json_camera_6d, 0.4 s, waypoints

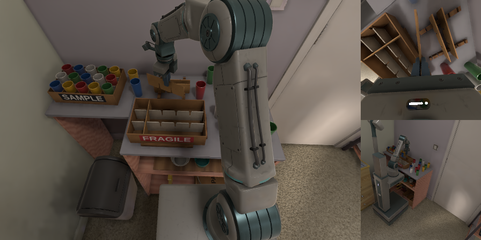R -58 -164 774, 0 58 82, 45 -73 51, 3. Base. Head 0 54. Camera 685, 0 -58 -81
{"arm": {"position": [-0.058, -0.164, 0.774], "rotation": [-0.891, -0.373, 0.260, 0.455, -0.728, 0.514], "gripper": 0.003}, "base": [0.000, 0.000, 0.000], "head": [0.000, 0.950]}

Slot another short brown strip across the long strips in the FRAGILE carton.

{"arm": {"position": [-0.069, -0.118, 0.742], "rotation": [-0.523, -0.697, 0.491, 0.853, -0.425, 0.304], "gripper": 0.000}, "base": [0.000, 0.000, 0.000], "head": [0.000, 0.950]}
